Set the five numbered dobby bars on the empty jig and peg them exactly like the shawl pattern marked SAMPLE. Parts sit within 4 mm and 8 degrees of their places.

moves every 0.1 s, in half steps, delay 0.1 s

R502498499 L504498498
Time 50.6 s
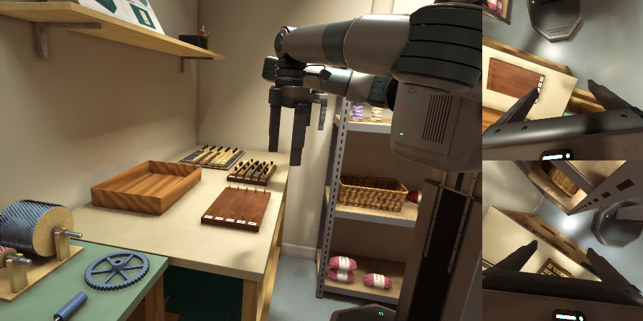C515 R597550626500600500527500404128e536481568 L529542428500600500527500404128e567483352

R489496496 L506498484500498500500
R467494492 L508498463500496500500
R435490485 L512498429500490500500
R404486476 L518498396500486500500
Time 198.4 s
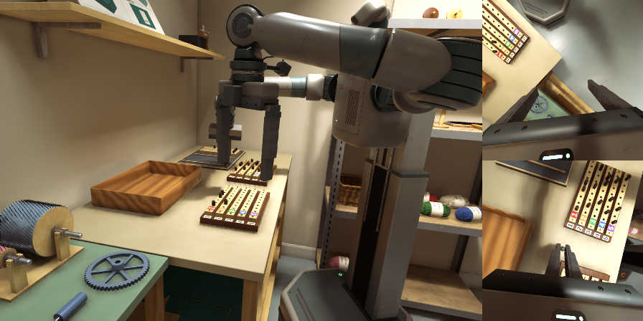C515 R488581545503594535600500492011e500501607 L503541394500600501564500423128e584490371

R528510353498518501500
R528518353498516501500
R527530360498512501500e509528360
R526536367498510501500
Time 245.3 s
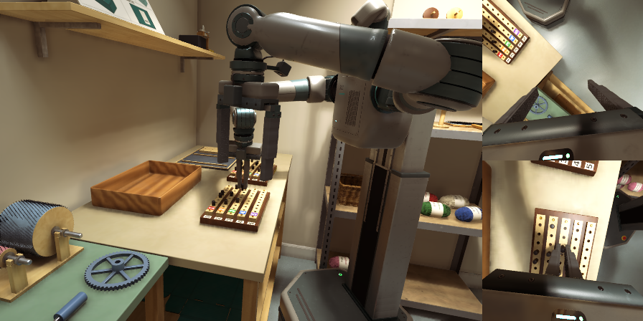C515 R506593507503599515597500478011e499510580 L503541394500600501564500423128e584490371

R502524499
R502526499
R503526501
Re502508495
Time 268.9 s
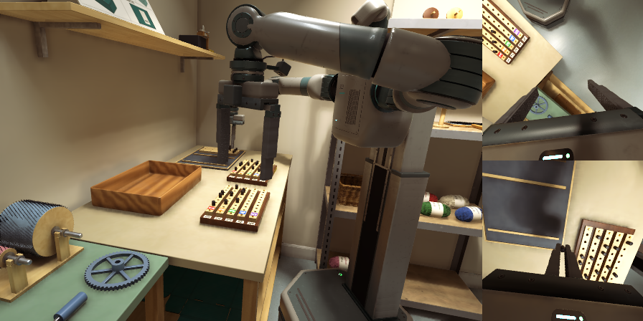C515 R490582622500600500597500477011e551499681 L503541394500600500564500423128e584490371

R521498352e408500434
R523498351
R521498352
R521498352
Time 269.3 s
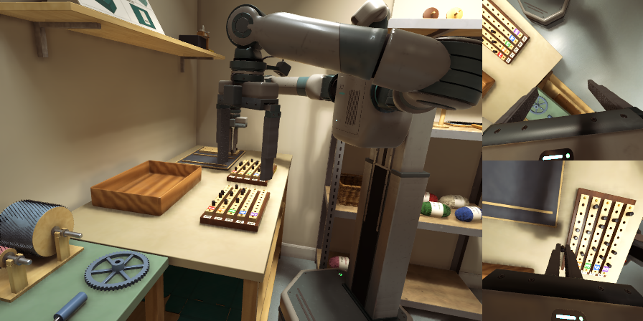C515 R493582598500600500597500477011e538498672 L503541394500600500564500423128e584490371

R521498352
R521500352e405500393
R523500351e407500383
R521498352
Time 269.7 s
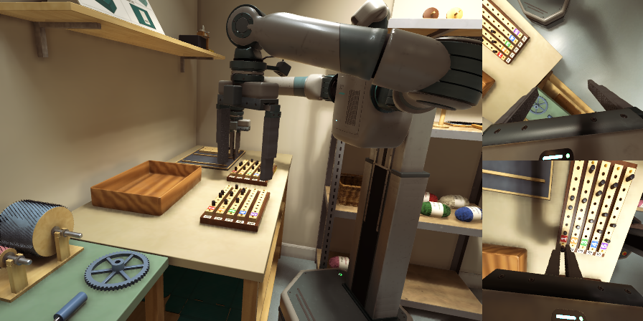C515 R496582574500600500597500477011e523500657 L503541394500600500564500423128e584490371

R522498353
R521496352
R521498352
R521498352
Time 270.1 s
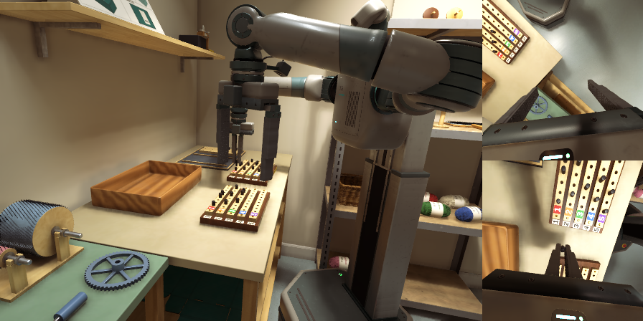C515 R499582551500600500597500477011e509500637 L503541394500600501564500423128e584491371

R521498352
R522500353e459508353
R522500353e467502351
R520500354e476504347
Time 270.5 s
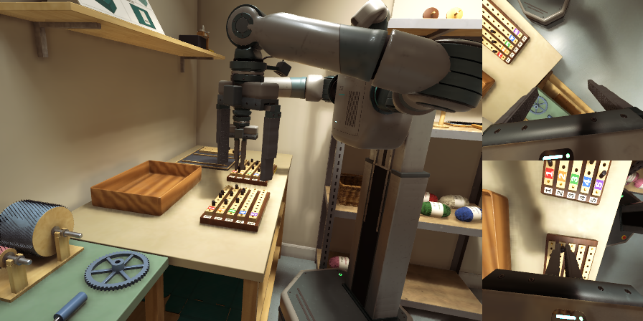C515 R502582527500600501597500477011e501501614 L503541394500600501564500423128e584490371

R520504354
R520512354
R521520356
R522530362
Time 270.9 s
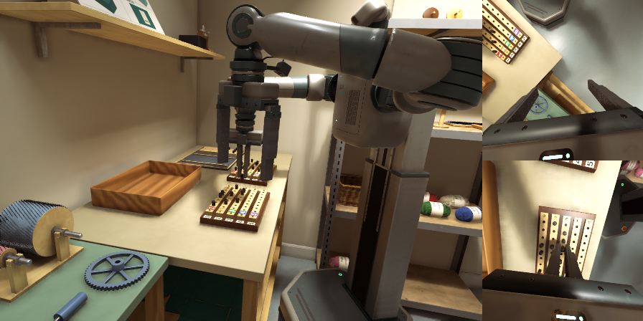C515 R505583503500600501597500477011e498502590 L503541394500600501564500423128e584490371

R518536373
R515534395e518526391
R511528421
R508516452
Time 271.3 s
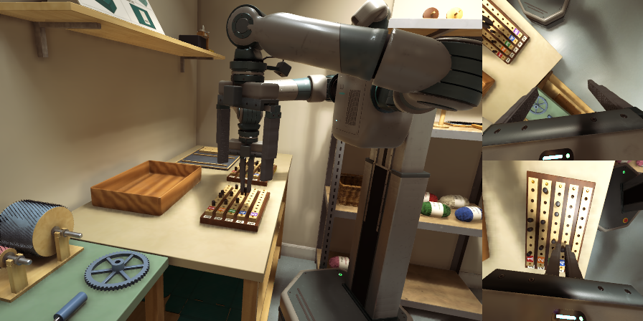C515 R508589483500600501597500477011e500507569 L503541394500600501564500423128e584490371

hold
hold
hold
hold
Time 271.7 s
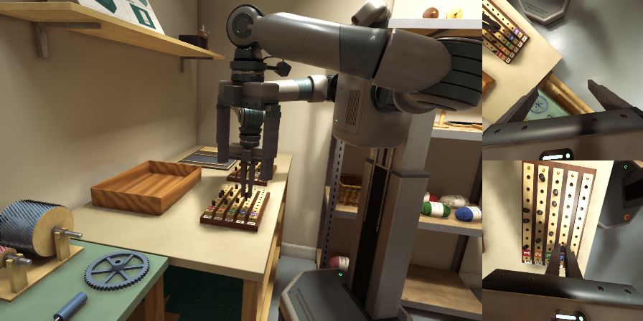C515 R509590479500600500597500477011e501508563 L503541394500600501564500423128e584490371

hold
hold
R502498504
R501498506
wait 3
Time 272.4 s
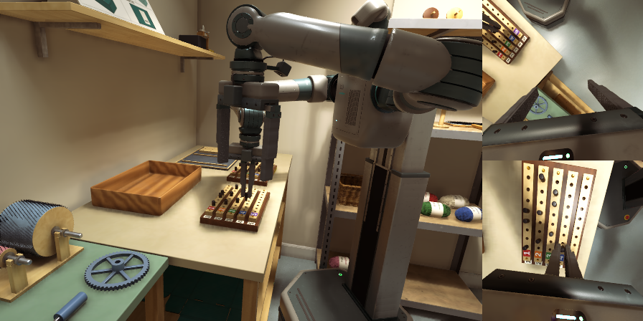C515 R509590479500600500597500477011e501509563 L503541394500600501564500423128e584490371

hold
R503508501
R503516501
R504522503
R502524504
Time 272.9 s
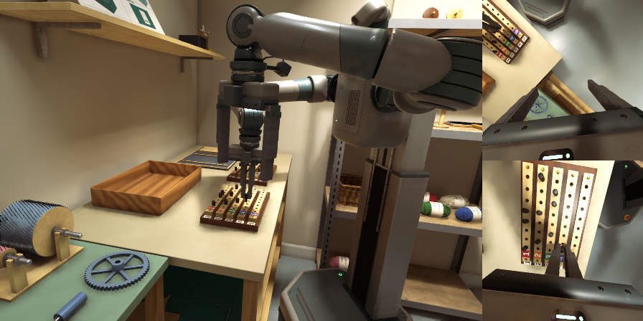C515 R509592479500600500597500477011e501509563 L503541394500600501564500423128e584490371

R502524504
R501526502
R501526502
R501526502
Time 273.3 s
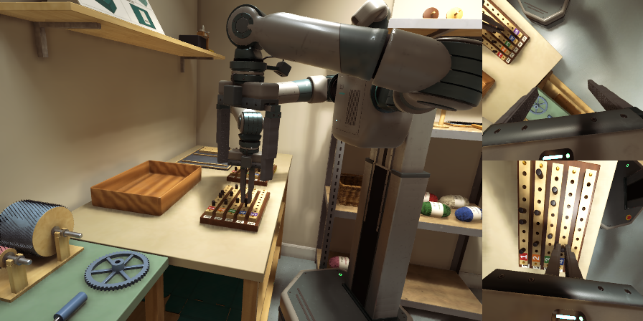C515 R509596479500600500597500477011e502512563 L503541394500600501564500423128e584490371

R501518502500500500500
hold
hold
hold
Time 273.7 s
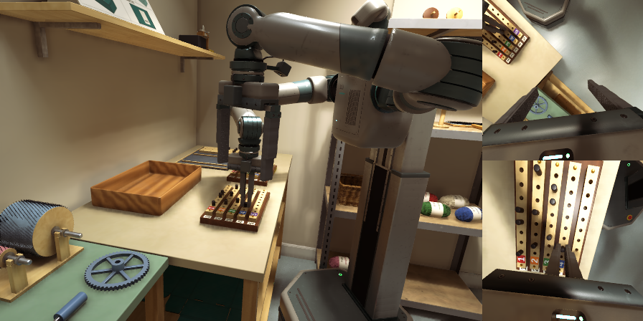C515 R509599479500600500597500477011e502514563 L503541394500600501564500423128e584490371

R503500501500500500514
hold
hold
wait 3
R502486504
